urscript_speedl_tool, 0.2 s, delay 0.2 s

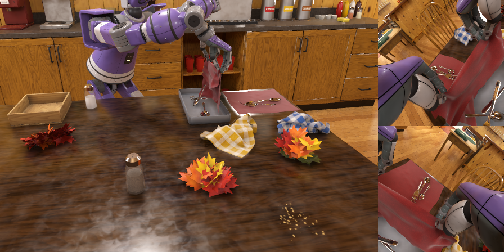R 119 306 1139, 1 100 0, 97 -1 23, 0, tips 16 45 122, 20 57 126, 4 53 124, -12 50 122. L 88 307 1304, 0 100 0, -96 0 26, 0, tips 15 -45 122, 21 -57 125, 5 -55 124, -13 -54 122. Base. Camera 1258, 0 44 90, 100 0 0

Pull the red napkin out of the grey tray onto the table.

speedl(in_tool([-0.001, 0.004, -0.013, 0.02, 0.01, 0.03]), a=5) # right
rq_move(254) # right
set_thumb([0.000, 0.000, 0.000]) # right
set_index([0.000, 0.000, 0.000]) # right
set_middle([0.000, 0.000, 0.000]) # right
set_ring([0.000, 0.000, 0.000]) # right
speedl(in_tool([-0.003, 0.000, -0.018, 0.00, 0.01, 0.04]), a=5) # left
rq_move(255) # left
set_thumb([0.000, 0.000, 0.000]) # left
set_index([0.000, 0.000, 0.000]) # left
set_middle([0.000, 0.000, 0.000]) # left
set_ring([0.000, 0.000, 0.000]) # left
set_base([0.000, 0.000, 0.00])
